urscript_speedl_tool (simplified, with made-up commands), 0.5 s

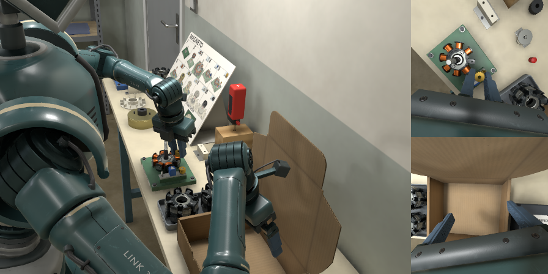R 117 571 638, 30 93 21, 56 0 -83, 110. L -58 625 1024, 12 97 22, 86 1 -52, 19. Base. Camera 720, 1 49 87, 100 -3 0

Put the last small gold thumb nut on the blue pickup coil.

right: speedl(in_tool([0.000, 0.000, 0.000, 0.00, 0.00, 0.00]), a=5)
right: rq_move(0)
left: speedl(in_tool([-0.097, -0.038, 0.023, -0.09, 0.00, 0.29]), a=5)
left: rq_move(235)
set_base([0.000, 0.000, 0.000])
